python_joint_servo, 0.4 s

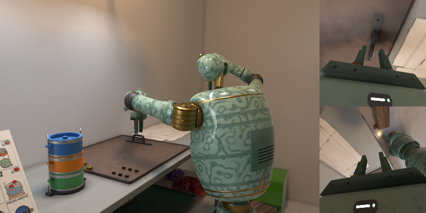R joints 149 59 -102 94 -129 153 64, 464 -355 308, -1 0 -100, -100 -1 1, 36. L joints 113 14 -100 61 -113 106 33, 641 108 80, 0 1 -100, 35 -94 -1, 36. Torso joints 202. Base. Camera -699 1024 462, 77 -62 -14, -63 -78 1
right.servo_j([2.607, 1.027, -1.778, 1.646, -2.246, 2.674, 1.114])
right.gripper.move(0.036)
left.servo_j([1.970, 0.251, -1.745, 1.062, -1.977, 1.848, 0.569])
left.gripper.move(0.036)
torso.move(0.202)
base.move(0.000, 0.000, 0.000)

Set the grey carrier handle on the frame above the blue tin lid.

left.servo_j([1.931, 0.266, -1.742, 1.097, -1.993, 1.802, 0.619])
